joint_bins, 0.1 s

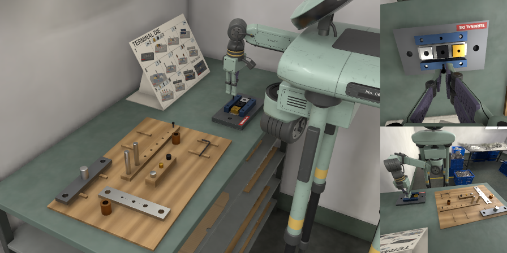R joints 104 103 -70 121 -68 99 -153, 517 -248 946, 1 0 -100, 10 100 0, 9. Torso joints 604. Base. Camera -77 1091 1707, 43 -72 -54, -86 -51 1

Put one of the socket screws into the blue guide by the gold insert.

127 128 126 129 126 127 129 0 128 128 128 128
